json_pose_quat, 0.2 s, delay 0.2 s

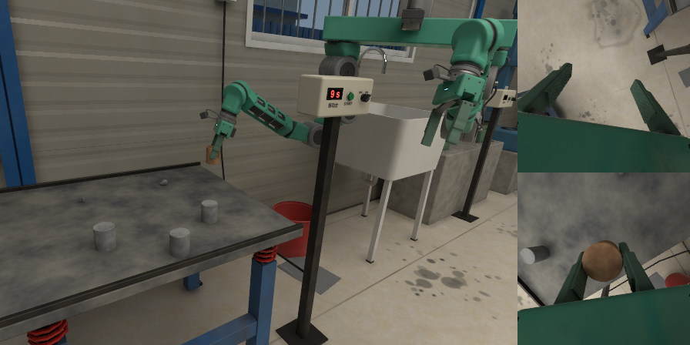R 384 -581 748, 26 -25 -93, -80 -59 -6, 49. L 536 113 948, 34 -14 -93, -90 -34 -28, 104. Base. Camera 1390 13 1095, -88 -35 -32, -39 92 7
{"right": {"position": [0.384, -0.581, 0.748], "rotation": [0.053, 0.875, -0.449, 0.175], "gripper": 0.049}, "left": {"position": [0.536, 0.113, 0.948], "rotation": [0.043, -0.796, 0.575, -0.182], "gripper": 0.104}, "base": [0.000, 0.000, 0.000]}

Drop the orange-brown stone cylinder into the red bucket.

{"right": {"position": [0.378, -0.581, 0.748], "rotation": [0.054, 0.875, -0.449, 0.174], "gripper": 0.040}, "left": {"position": [0.531, 0.112, 0.946], "rotation": [0.042, -0.797, 0.575, -0.182]}, "base": [-0.082, 0.026, -0.191]}
